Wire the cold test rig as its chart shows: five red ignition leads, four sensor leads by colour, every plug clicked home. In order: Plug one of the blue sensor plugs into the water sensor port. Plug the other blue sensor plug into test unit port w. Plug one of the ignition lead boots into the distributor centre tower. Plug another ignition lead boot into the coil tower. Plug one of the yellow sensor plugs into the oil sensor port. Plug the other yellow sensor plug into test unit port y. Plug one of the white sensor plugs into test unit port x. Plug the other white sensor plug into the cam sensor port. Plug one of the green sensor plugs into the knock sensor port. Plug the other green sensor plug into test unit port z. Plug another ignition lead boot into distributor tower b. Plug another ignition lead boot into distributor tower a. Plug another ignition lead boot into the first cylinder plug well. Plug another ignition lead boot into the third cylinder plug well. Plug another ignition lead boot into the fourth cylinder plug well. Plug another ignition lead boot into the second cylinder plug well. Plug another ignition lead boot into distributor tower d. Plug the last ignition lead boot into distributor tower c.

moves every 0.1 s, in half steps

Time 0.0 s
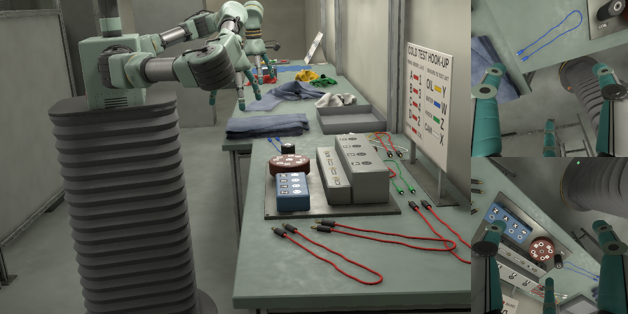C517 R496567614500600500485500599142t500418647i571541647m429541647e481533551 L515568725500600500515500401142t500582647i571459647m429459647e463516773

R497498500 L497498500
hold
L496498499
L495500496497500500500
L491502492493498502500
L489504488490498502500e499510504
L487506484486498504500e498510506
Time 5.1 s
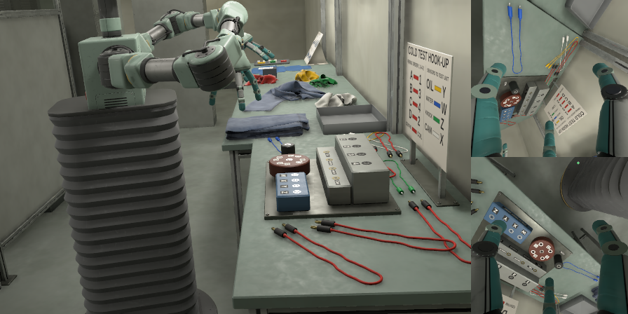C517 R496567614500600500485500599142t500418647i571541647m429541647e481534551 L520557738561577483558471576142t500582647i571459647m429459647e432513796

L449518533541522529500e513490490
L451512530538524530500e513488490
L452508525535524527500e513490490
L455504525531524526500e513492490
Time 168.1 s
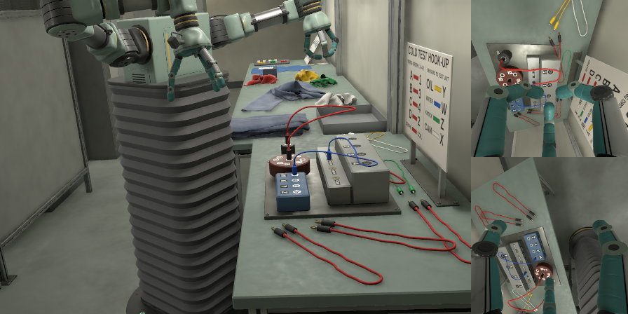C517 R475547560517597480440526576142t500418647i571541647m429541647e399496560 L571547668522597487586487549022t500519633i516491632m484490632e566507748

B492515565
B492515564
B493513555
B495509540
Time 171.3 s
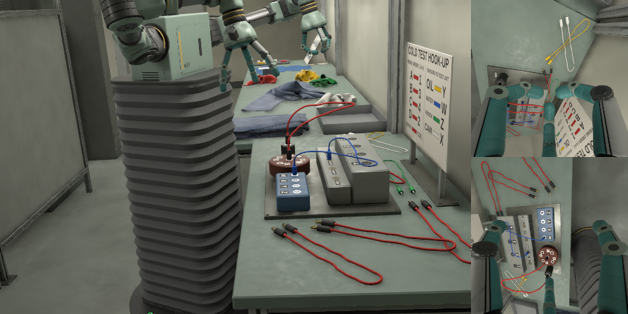C517 R506547582520597484424526560142t500418647i571541647m429541647e430496563 L575547709525597492573487567022t500519633i516491632m484490632e553507782

hold
hold
L499486502499492502500
L500474500496484502500
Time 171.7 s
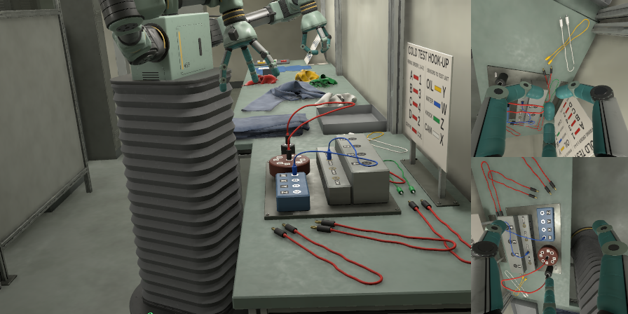C517 R506547582520597484424526560142t500418647i571541647m429541647e430496563 L575547709524597492573487567022t500519633i516491632m484490632e553506782

L506462500492466506500
L510460498489450509500
L514464499488438511500
L518470497488432511500
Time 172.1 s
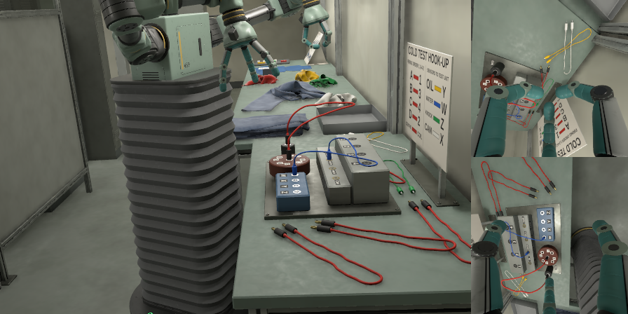C517 R506547582520597484424526560142t500418647i571541647m429541647e430496563 L576542709523597492559493580022t500519633i516491632m484490632e553501780

L521478497488432511500
L521484497488430511500
L521492497488430511500
L524498497489430509500
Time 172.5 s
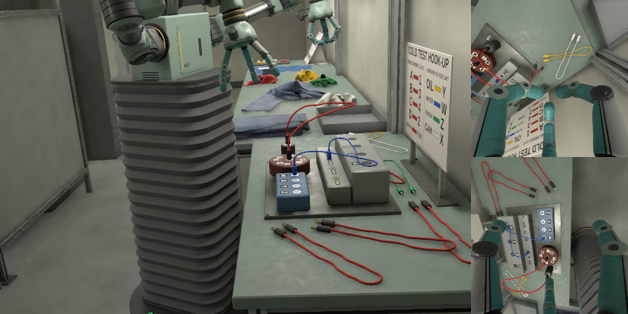C517 R506547582520597484424526560142t500418647i571541647m429541647e430496563 L580539708518598494520502598022t500519633i516491632m484490632e552497778

L524504497489432509500
L525510495489432509500
L524516497491432508500
L525520495492430509500
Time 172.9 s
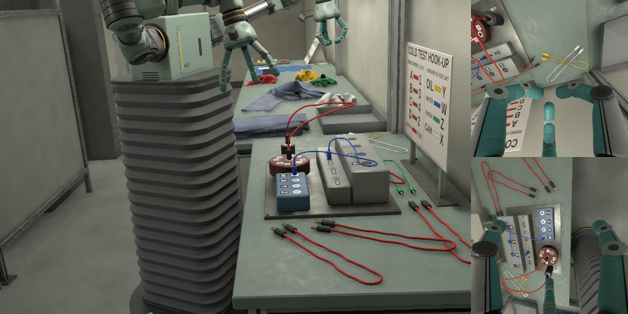C517 R506547582520597484424526560142t500418647i571541647m429541647e430496563 L584540707515599495486507599022t500519633i516491632m484490632e552495776

L525526495492430509500
L525532495492430509500
L525540495494432508500
L524546497495432509500
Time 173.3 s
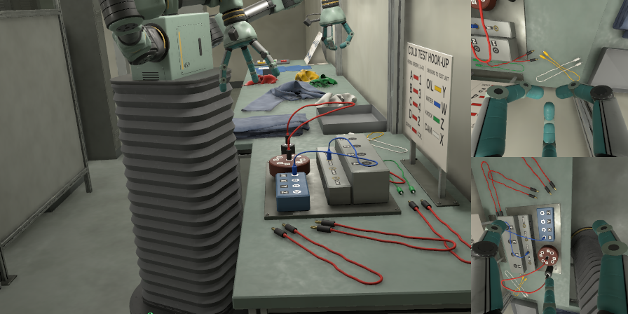C517 R506547582520597484424526560142t500418647i571541647m429541647e429496563 L589545706511599496445509583022t500519633i516491632m484490632e553495773

L524552497496432507500
L524560497496432507500
L524568497495434506500
L524576497496434507500
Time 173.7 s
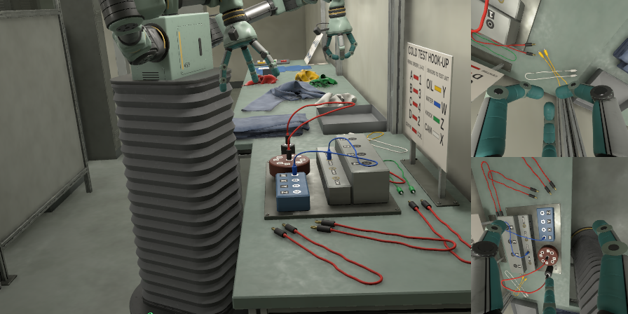C517 R506547582520597484424526560142t500418647i571541647m429541647e429496563 L592553705508600498421508560022t500519633i516491632m484490632e555497769

L523584498498436506500
L520592498498436506500
L518602497498438506500
L517612499498440506500
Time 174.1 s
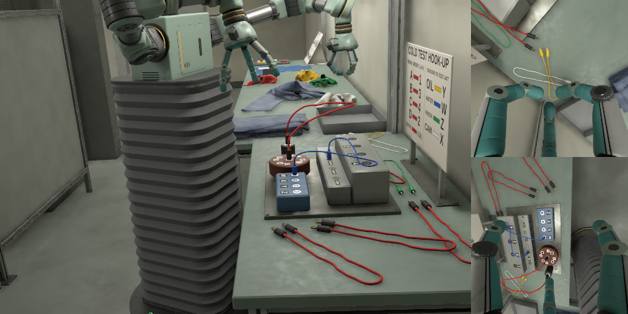C517 R506547582520597484424526560142t500418647i571541647m429541647e429496563 L597570705505600499403505524022t500519633i516491632m484490632e558503766

L515620497499444504500
L514628499500448503500
L511634499500452503500
L508638499500456503500
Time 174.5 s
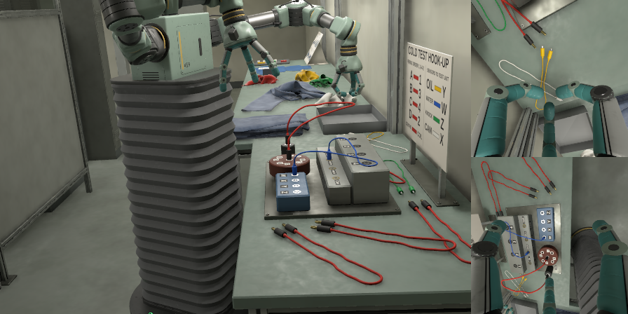C517 R506547582520597484424526560142t500418647i571541647m429541647e429496563 L599590704502600500400502493022t500519633i516491632m484490632e560513761

L504644501500462503500
L502642501499468502500
L502624501499480502500
L499596502
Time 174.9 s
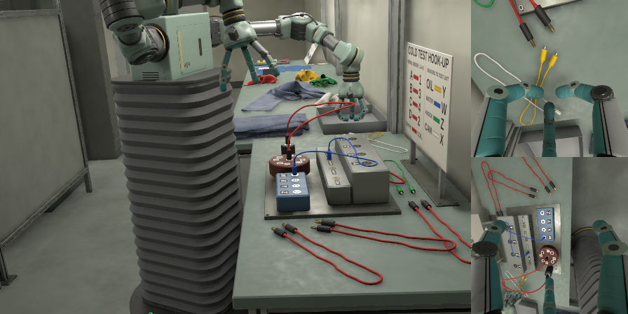C517 R506547582520597484424526560142t500418647i571541647m429541647e429496563 L600613704500600500403500474022t500519633i516491632m484490632e562526757

L499556502
L497526500
L499506502
hold
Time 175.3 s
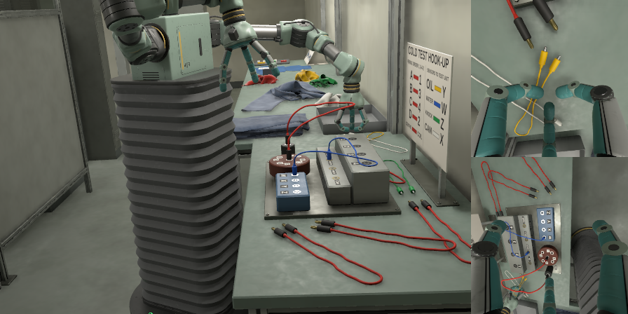C517 R506547582520597484424526560142t500418647i571541647m429541647e429496563 L600621704500600500404500473022t500519633i516491632m484490632e562531755

hold
hold
R531506532504504495500t500508500i493496500m507496500
R563514561505506491500t500512500i490494500m510494500
R591522588508508488500t500511500i490494500m510495500
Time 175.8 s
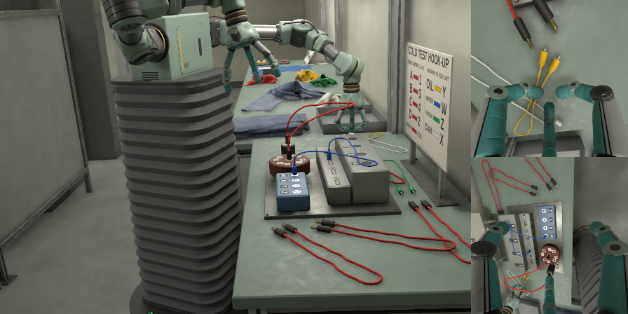C517 R510548585522596485426526562133t500426647i564537647m436537647e433495564 L600621704500600500404500473022t500519633i516491632m484490632e562531755

R603526595509510487500t500508499i491495499m509495499
R603526598509510487500t500506500i491495500m509495500
R603526598510510485500t500505500i490495500m509494500
R602524597510510485500t500506500i490494500m510494500
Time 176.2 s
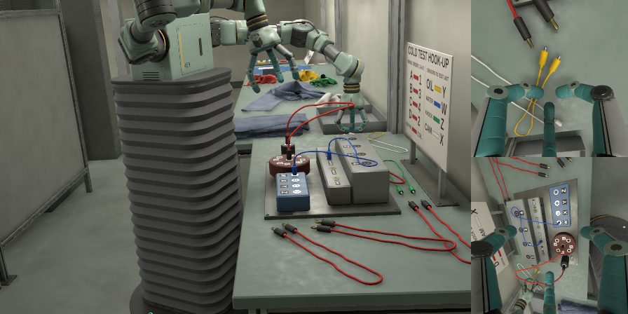C517 R525552599527596488431528566112t500434647i554531647m446532647e451495569 L601621704500600500404500473022t500519633i516491632m484490632e562531755

R600526595510510485500t500507500i490494500m510494500
R600526595510510485500t500508500i490494500m510494500
R601526594509510484500t500508500i490494498m510494498
R601526594509510484500t500508500i490494494m510494494
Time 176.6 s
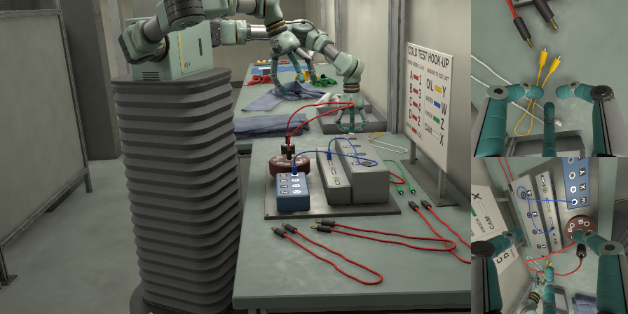C517 R543557616534594492437529572084t500444647i541523646m459523646e468497577 L601621704500600500404500473022t500519633i516491632m484490632e562531755

R601526594510510485500t500509500i490494490m510494490
R600526595510510485500t500509500i490494488m510494488
R600526595510510485500t500512494i496498494m504498494
R600526595509510484500t500512490i497498496m504498496
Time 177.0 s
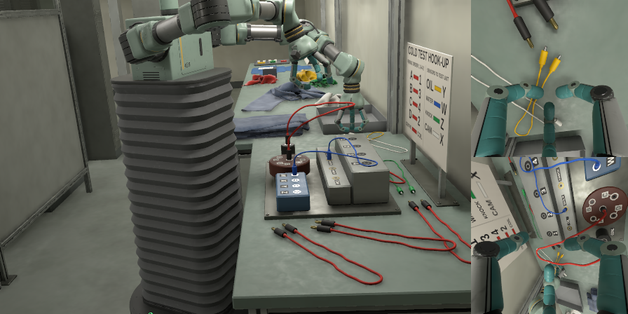C517 R561561632541591494444530577057t500457645i528516634m471516634e484502588 L601621704500600500404500473022t500519633i516491632m484490632e562531755

R600528593509508484500t500512487
R599540581508506488500t500509496i496498497m505498497
R593554566t500509501i487493493m513493493
R575554545t500497503i500501500m499500500
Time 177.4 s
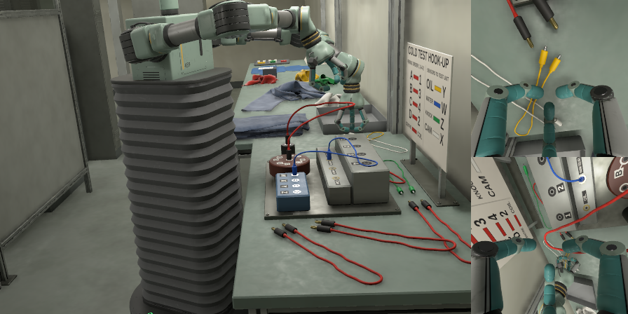C517 R575566644546589496449530581044t500469636i526515632m475515632e496509602 L601621704500600500404500473022t500519633i516491632m484490632e562531755

R550544527t500499496i503502502
R525524511t500498496
Ri503501501m497502501
Rt500500498
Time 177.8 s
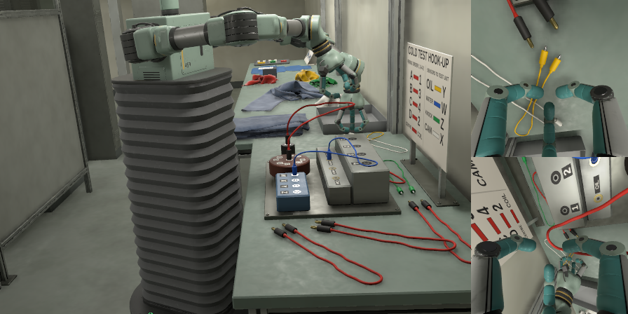C517 R584574649546589497449530581045t500469634i526515633m473515633e500515608 L601621704500600500404500473022t500519633i516491632m484490632e562531755

hold
hold
hold
hold
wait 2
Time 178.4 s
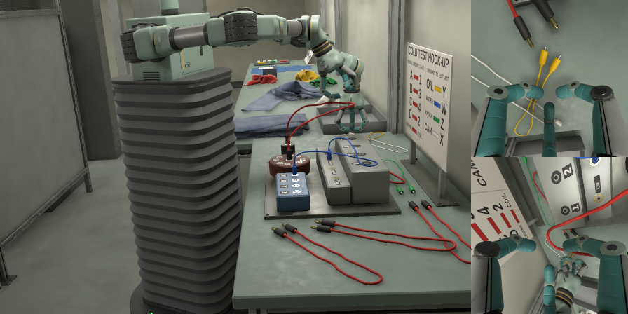C517 R584574649547588497449530581046t500469632i527515633m473515633e500515609 L601621704500600500404500473022t500519633i516491632m484490632e562531755

hold
R507518498e510512516
R520540498e515534523
R528560498e520546532
R531564497e520558532
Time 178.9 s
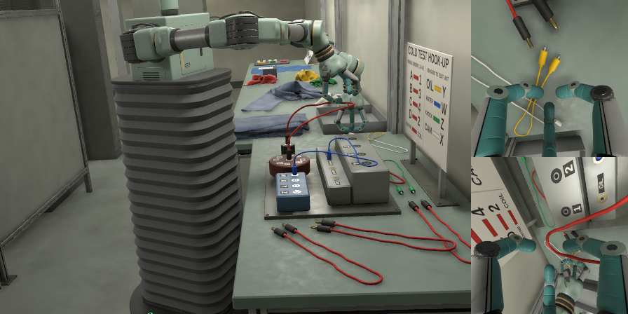C517 R587579649546589497449530581046t500469632i527515633m473515633e502518611 L601621704500600500404500473022t500519633i516491632m484490632e562530755

R532566496
R529562496
R521542497
hold
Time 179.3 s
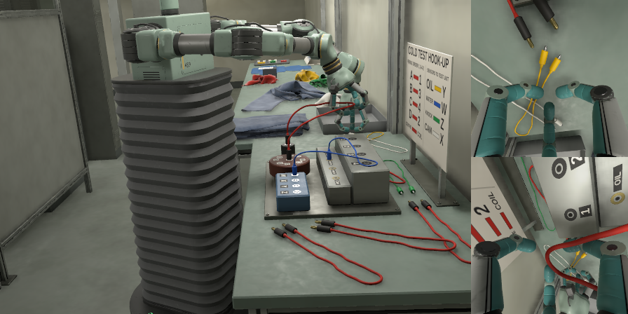C517 R593589649546589497449529581046t500469632i527515633m473515633e504526616 L601621704500600500404500473022t500519633i516491632m484490632e562530755

hold
Rt500503500i496498500m504498500
Rt500504500
Ri495497500m504497500
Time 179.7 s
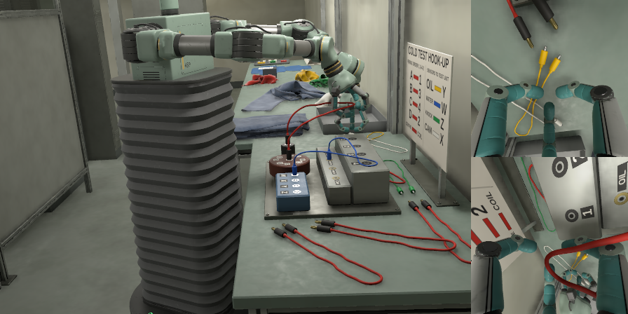C517 R593590649547588497449530581041t500471632i524514633m476514633e504527616 L601621704500600500404500473022t500519633i516491632m484490632e562531755

Rt500505500i495497500m504497500
Rt500505500i495497500m504497500
Ri495497500m505498500
Rt500503500i495497500m505498500
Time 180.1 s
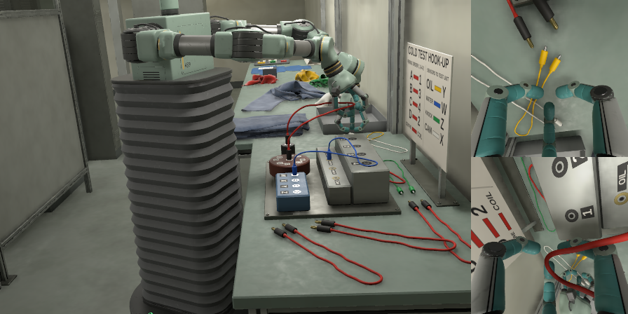C517 R593590649547588497449530581029t500477632i519511633m480511633e504527616 L601621704500600500404500473022t500519633i516491632m484490632e562531755

Rt500503500i495497500m505498500
Rt500503500i495497500m504497500
Rt500504500i495497500m504497500
Rt500504500i495497500m504497500
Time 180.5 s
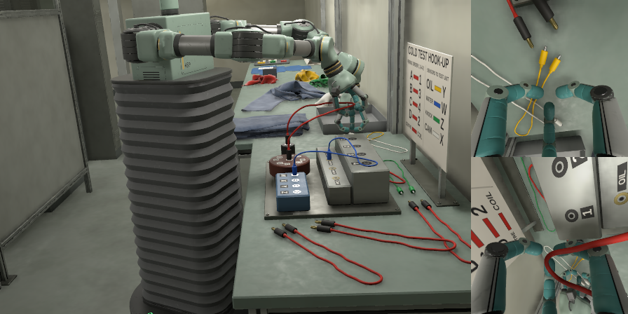C517 R593590649547588497449530581018t500480632i513507633m485508633e504527616 L601621704500600500404500473022t500519633i516491632m484490632e562531755

Rt500504500i495497500m505498500
Rt500504500i495497500m505498500
Rt500505500i495497500m505497500
Rt500505500i495497500m505497500
